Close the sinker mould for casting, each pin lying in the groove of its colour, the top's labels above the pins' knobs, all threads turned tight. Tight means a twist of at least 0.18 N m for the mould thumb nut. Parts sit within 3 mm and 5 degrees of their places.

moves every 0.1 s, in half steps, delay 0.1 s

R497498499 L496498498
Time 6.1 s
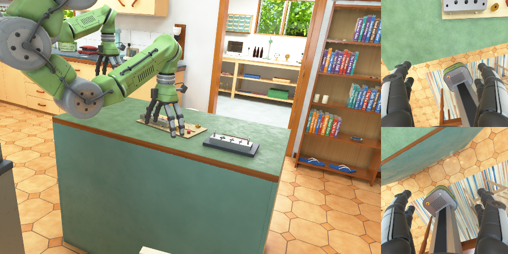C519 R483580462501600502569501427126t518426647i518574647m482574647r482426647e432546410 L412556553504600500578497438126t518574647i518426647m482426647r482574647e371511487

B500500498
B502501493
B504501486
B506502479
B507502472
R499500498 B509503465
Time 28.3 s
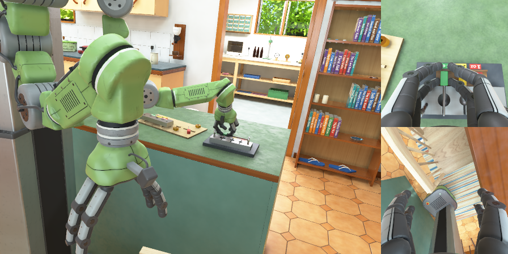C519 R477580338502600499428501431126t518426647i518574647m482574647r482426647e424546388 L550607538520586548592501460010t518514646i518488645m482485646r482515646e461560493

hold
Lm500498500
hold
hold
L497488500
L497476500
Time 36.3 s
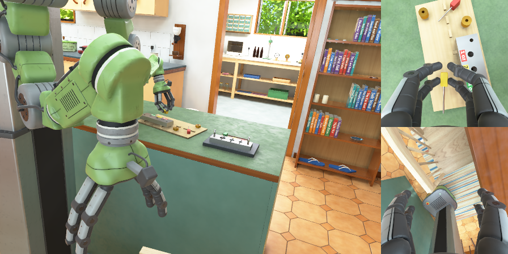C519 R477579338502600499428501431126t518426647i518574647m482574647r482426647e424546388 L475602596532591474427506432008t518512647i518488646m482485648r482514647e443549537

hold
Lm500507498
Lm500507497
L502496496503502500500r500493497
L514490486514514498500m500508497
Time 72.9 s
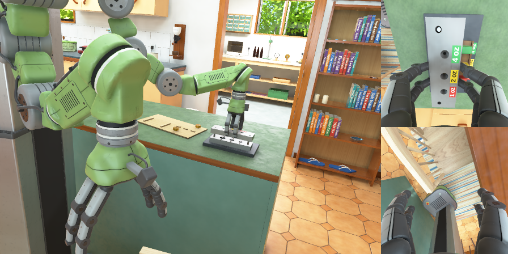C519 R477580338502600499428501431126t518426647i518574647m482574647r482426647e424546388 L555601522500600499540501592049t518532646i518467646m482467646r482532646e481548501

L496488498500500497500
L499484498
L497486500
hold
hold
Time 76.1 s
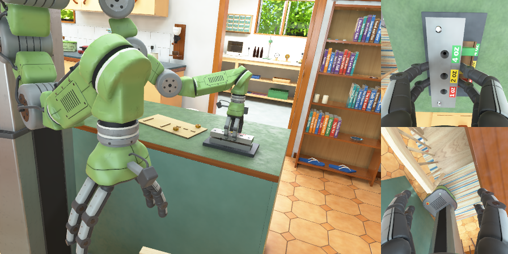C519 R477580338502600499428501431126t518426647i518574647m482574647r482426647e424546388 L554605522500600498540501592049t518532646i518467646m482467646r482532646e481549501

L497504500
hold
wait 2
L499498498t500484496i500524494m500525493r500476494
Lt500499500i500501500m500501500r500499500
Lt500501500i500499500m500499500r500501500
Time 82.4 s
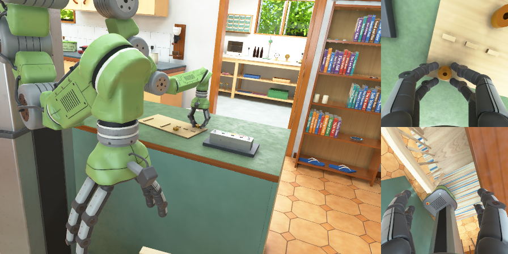C519 R477579338502600499428501431126t518426647i518574647m482574647r482426647e424546388 L519614576500600500405500531022t518519646i518481646m482480646r482519646e466553520

hold
Lt500496500i500504500m500505500r500495500
hold
Lt500496500i500505500m500505500
Lt500496500i500505500m500505500r500495500
Lt500496500i500505500m500505500r500495500
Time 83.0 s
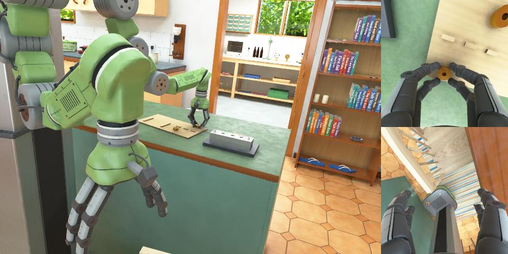C519 R477579338502600499428501431126t518426647i518574647m482574647r482426647e424546388 L518614576500600500405500531015t518515646i518484646m482485647r482515646e466553520

Lt500496500i500505500m500505500r500495500
Lt500496500i500505500m500505500r500495500
Lt500501500i500501500m500505500r500495500
Lt500501500m500506500r500500499
Lt500498499i500504498m500503498r500497498
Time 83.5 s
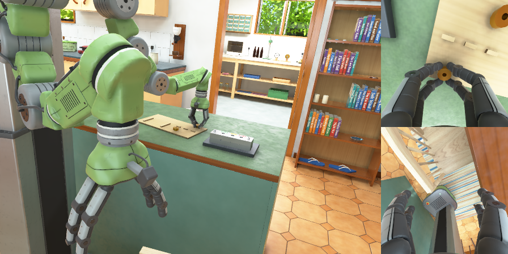C519 R477579338502600499428501431126t518426647i518574647m482574647r482426647e424546388 L518614576500600500405500531007t519512647i518489647m482491647r482509647e466553520

Lt500493498i500510496m500508496r500491496
Lt500490497i500513495m500511494r500487495
L499490498t500492497
L499476498
L499458498t499494497i500511495m500510495r500489495
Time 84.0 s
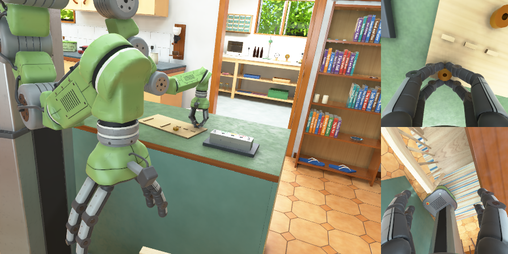C519 R477579338502600499428501431126t518426647i518574647m482574647r482426647e424546388 L518614576500600500405500531000t519508646i518492646m482494646r482507646e466553520

L499444498
L497448500t499493497m500511495r500488495
L497470500i500512494r500487494
Lt500492496i500514493m500513493r500486493
Lt500491496i500515493m500514493r500485493
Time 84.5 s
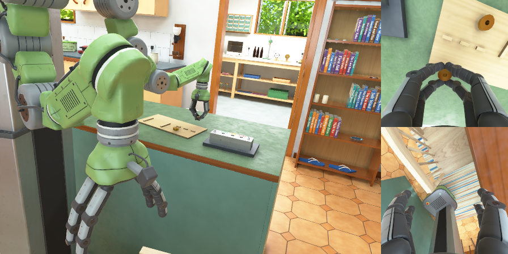C519 R477580338502600499428501431126t518426647i518574647m482574647r482426647e424546388 L518604576500600500405500531000t519508646i518493646m482494646r482507646e466552521

hold
L507492486503498497500
L520482468509492492500t499492496
L534472448514486483500
L545470436518482475500
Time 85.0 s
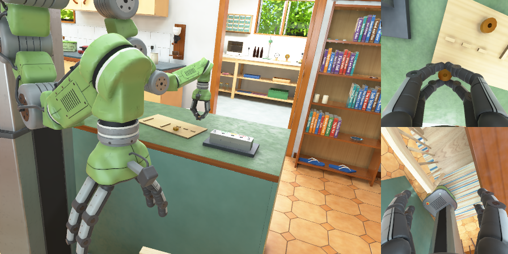C519 R477579339502600499428501431126t518426647i518574647m482574647r482426647e424546388 L520603574502600503404501529000t519507645i518493645m482494645r482507646e466553518

L550474426518478469500
L553478424514474467500
L556482421506472466500
L559486421497472469500
L562490419491472474500
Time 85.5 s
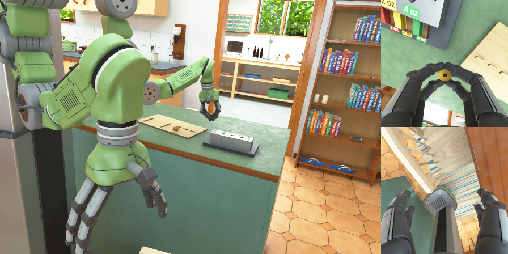C519 R477580338502600499428501431126t518426647i518574647m482574647r482426647e424546388 L534596556525595518403523511000t519507645i518493645m482494645r482507646e458560503

L564494420486470483500
L565496419481470493500
L565498419476470502500
L565498422473472512500
L565496425476472521500
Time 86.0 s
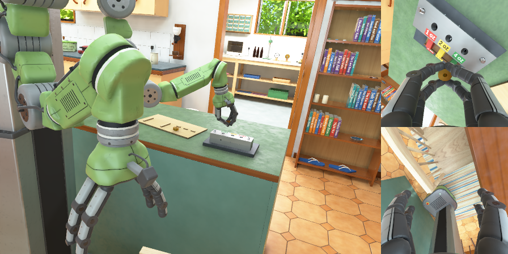C519 R477580338502600499428501431126t518426647i518574647m482574647r482426647e424546388 L551595535531594514408533481000t519507645i518493645m482494645r482507646e464560499

L562496427478474526500
L560496428482476531500
L554496436486482530500
L544494447491486523500
L527496464496492514500
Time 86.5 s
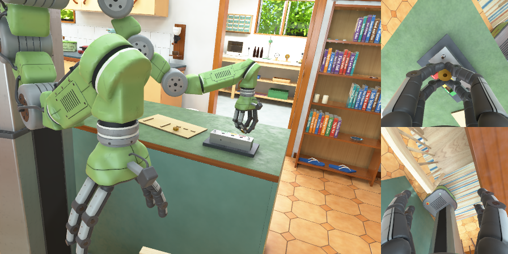C519 R477580338502600499428501431126t518426647i518574647m482574647r482426647e424546388 L567595517506600502410506457000t519507645i518493645m482494645r482507646e489546499

L510496484498496504500
hold
hold
hold
hold
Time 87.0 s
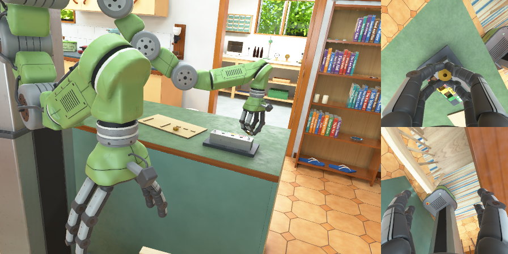C519 R477579338502600499428501431126t518426647i518574647m482574647r482426647e424546388 L571595512500600500412500453000t519507645i518493645m482494645r482507646e495541499

L497504503500486500500
L497508505500472500500
L495510504500466500500
L498510501500470500500
L497512500
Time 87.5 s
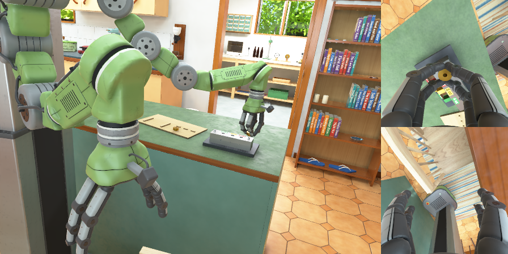C519 R477580338502600499428501431126t518426647i518574647m482574647r482426647e424546388 L571597513500600500420500440000t519507645i518493645m482494645r482507646e495541499

L497514500500494500500
L497514500
L500510500
L498504501502500499500
L497504500
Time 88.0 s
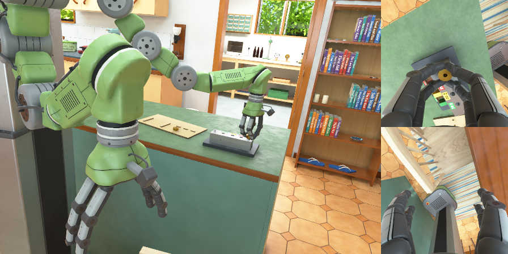C519 R477580338502600499428501431126t518426647i518574647m482574647r482426647e424546388 L571600513500600500425499434000t519507645i518494645m482495645r482507646e495541499

hold
hold
L497504500500548500500
L497504500500596500500
L497504500500620500500
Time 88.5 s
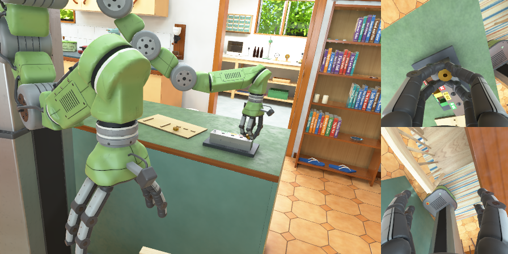C519 R477580338502600499428501431126t518426647i518574647m482574647r482426647e424546388 L571600513500600500418500442000t519507645i518494645m482495645r482507646e495542499

L497504500500622500500
L496504501500622500500
L496504501501622502500
L496502501501622502500
L496502501500622500500
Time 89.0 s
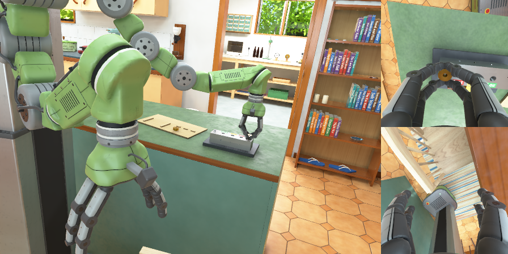C519 R477580338502600499428501431126t518426647i518574647m482574647r482426647e424546388 L571600512500600500409500542000t519507645i518493645m482495645r482507646e495541499

L496504501500622500500
L496502501500622500500
L496502501501622502500
L497504503500622500500
L497502503500622500500
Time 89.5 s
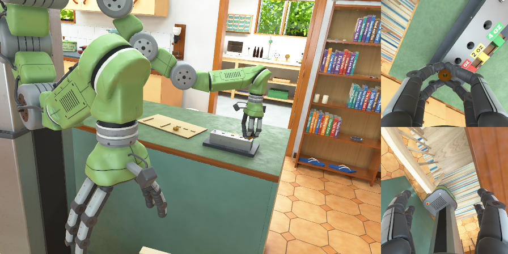C519 R477580338502600499428501431126t518426647i518574647m482574647r482426647e424546388 L570600512500600500493500600000t519507645i518493645m482495645r482507646e494540499

L497502503500622500500
L497502503502620499500
L498502501502622499500
L498502501500622500500
L500502503500622500500
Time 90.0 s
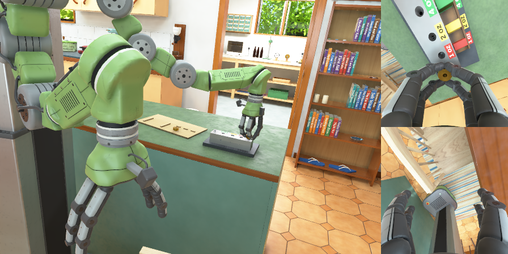C519 R477580338502600499428501431126t518426647i518574647m482574647r482426647e424546388 L570600512500600500584500555000t519506645i518493645m482495645r482507646e494539498

L500502503500622500500
L498502501500620500500
L498502501500622500500
L498502501500622500500
L500502500500622500500
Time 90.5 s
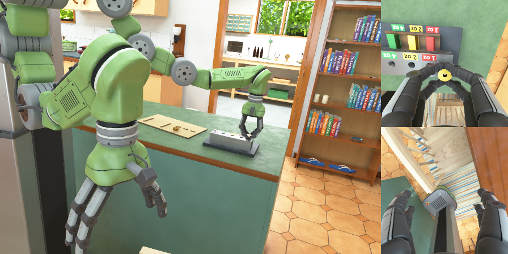C519 R477580338502600499428501431126t518426647i518574647m482574647r482426647e424546388 L570600512500600500589500454000t519506645i518493645m482495645r482507646e494537499

L500502500500620500500
L500502500499622498500
L500502500499622498500
L499502498500622500500
L499502498500614500500
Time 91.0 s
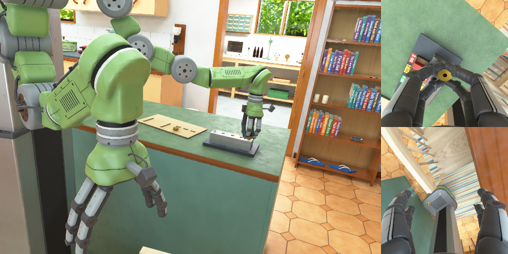C519 R477580338502600499428501431126t518426647i518574647m482574647r482426647e424546388 L570600513500600500502500400000t519506645i518493645m482495645r482507646e495534499

L499502498500574500500
L499502498500530500500
hold
hold
Li500514493
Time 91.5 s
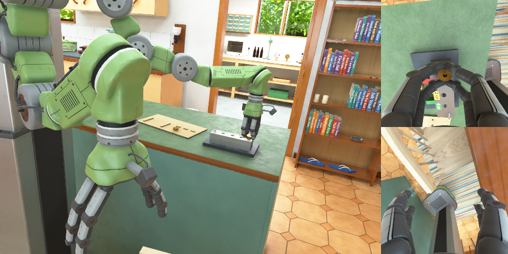C519 R477580338502600499428501431126t518426647i518574647m482574647r482426647e424546388 L570600513500600500450500413000t519506645i518493645m482495645r482507646e495533499

Lt499497499i500508496m500507497r500491496
L499498498t499505500i500498499m500496500r500502499
L499496498500490500500t499511502i500490501m500488502r500510501
L499496498500452500500t499511501i500489501m500487501r500511501
L499496498500412500500t499509502i500489502m500487502r500510502
L496496498500386500500t500503501i500495501m500495501r500505501
L496498501500380500500i500499500m500499500r500501500
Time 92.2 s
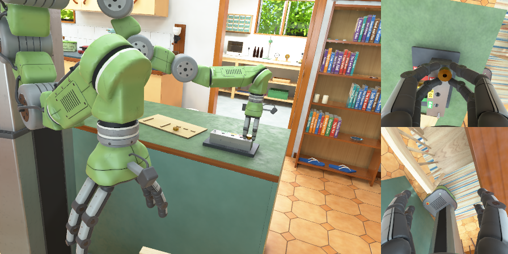C519 R477580338502600499428501431126t518426647i518574647m482574647r482426647e424546388 L571600512500600500479500402019t518518646i518483646m482483646r482517647e495534499

L497498500500380500500t500499500i500501500
L497498500500380500500
L499498498502382499500r500499500
L497498500500382500500
L497498500500380500500
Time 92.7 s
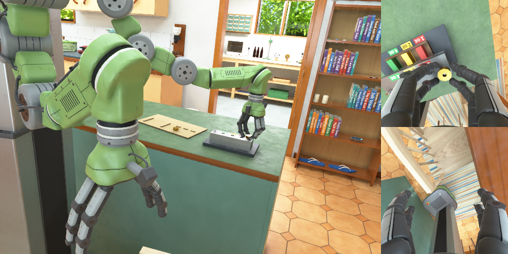C519 R477580338502600499428501431126t518426647i518574647m482574647r482426647e424546388 L570600512500600500575500434021t518518647i518482647m482482647r482518647e494536499

L498498501500380500500
L497500500500380500500
L497498500500380500500
L499498498500380500500
L499498498500380500500
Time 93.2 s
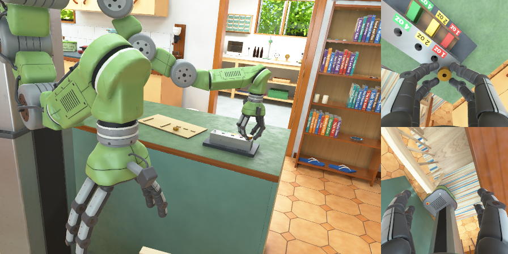C519 R477580338502600499428501431126t518426647i518574647m482574647r482426647e424546388 L570600512500600500594500533020t518518647i518482647m482482646r482518647e494539499

L497500500500380500500
L497498500500380500500
L497498500500380500500
L497496500500380500500
L497498500500380500500
